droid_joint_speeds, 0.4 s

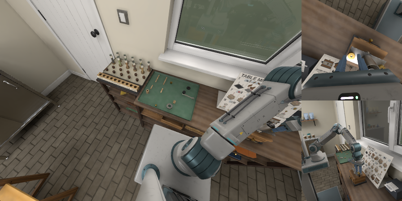R joints 26 56 -50 83 46 62 68, 396 -493 143, 1 -1 -100, -44 90 -1, 33. Torso joints 540. Base. Camera -14 173 755, 47 18 -87, 35 -94 0

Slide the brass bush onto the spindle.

[0.04, -0.14, -0.04, 0.23, 0.00, -0.04, -0.26, 0.70, -0.001, 0.000, 0.000, 0.000]
